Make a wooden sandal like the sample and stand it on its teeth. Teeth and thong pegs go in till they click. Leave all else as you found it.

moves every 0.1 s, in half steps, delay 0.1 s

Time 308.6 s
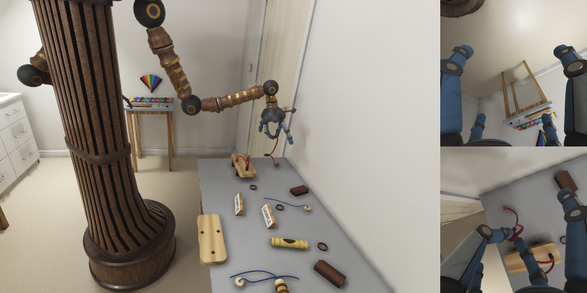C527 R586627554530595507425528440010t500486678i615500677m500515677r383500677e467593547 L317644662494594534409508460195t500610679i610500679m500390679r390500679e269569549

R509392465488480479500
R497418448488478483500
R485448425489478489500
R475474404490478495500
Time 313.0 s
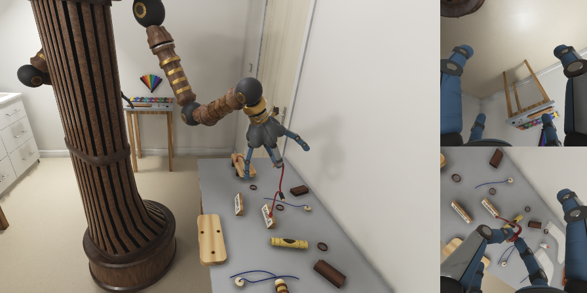C527 R555604430547588508518500402010t500486678i615500677m500515678r385500677e473590502 L321644660494594534408508462195t500610679i610500679m500390679r390500679e270569549

R505498536500496500500 B497494492
R506498540500496500500 B497493491
R508498543500496500500 B496493490
R508498545502496500500 B496492489
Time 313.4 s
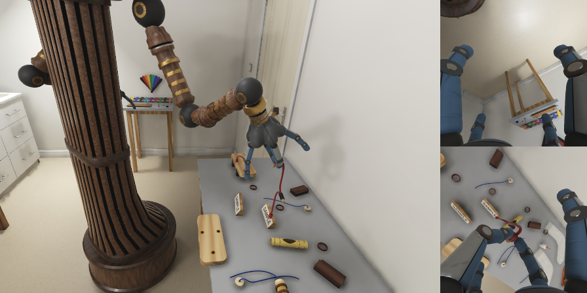C527 R555604430546588508518500402010t500486678i615500677m500515678r385500677e471592499 L325643658495594534407508465195t500610679i610500679m500390679r390500679e272569548

R508498547502494500500 B495492489
R511498551500494500500 B495491488
R511498555500494500500 B495490487
R511498557502494500500 B495490486
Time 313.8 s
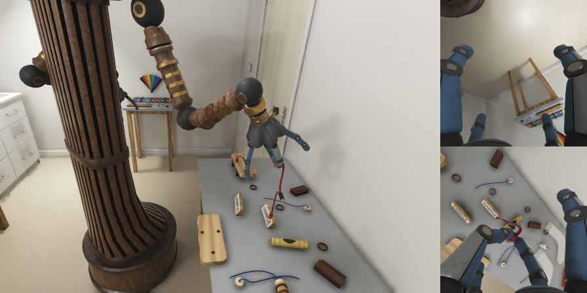C527 R555604430546588508518500402010t500486678i615500677m500515678r385500677e468594496 L331643656496594534405508468195t500610679i610500679m500390679r390500679e274569548

R513498559502494500500 B494490486
R512498563500494500500 B494489486
R510498565500494500500 B494489485
R512498567500494500500 B494488484
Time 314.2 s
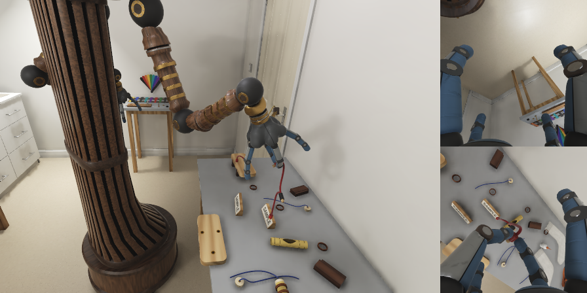C527 R555604430546588509518500402010t500486678i615500677m500515678r385500677e464596491 L338643652498594534404508472195t500610679i610500679m500390679r390500679e276569547

R512498569500492500500 B494488483
R514498571502492498500 B493488483
R515498573502492498500 B493487483
R515498575500492500500 B493487483
